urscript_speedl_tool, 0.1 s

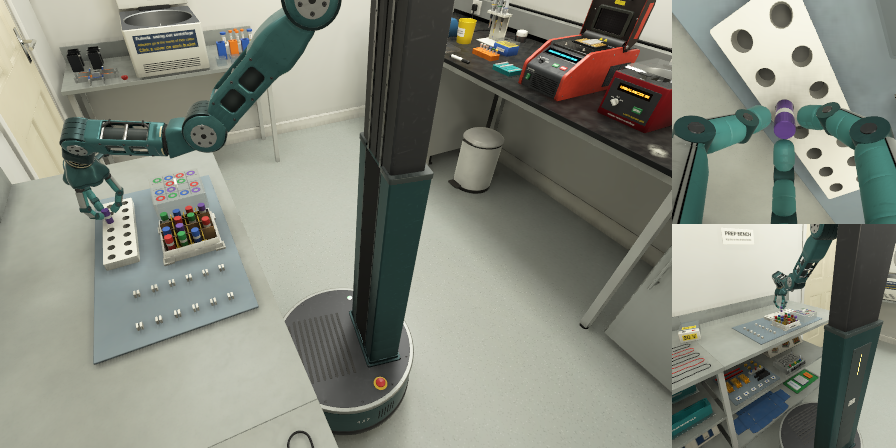R -602 632 788, 0 100 0, 82 0 -58, 25, tips 0 -21 153, 19 11 153, -18 10 152. Base. Camera 705, 0 65 76, 100 0 0

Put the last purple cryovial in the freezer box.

speedl(in_tool([-0.002, 0.003, 0.006, 0.00, 0.00, 0.00]), a=5)
rq_move(227)
set_thumb([0.000, 0.030, 0.000])
set_index([-0.024, -0.016, 0.000])
set_middle([0.022, -0.016, 0.010])
set_base([0.000, 0.000, 0.00])
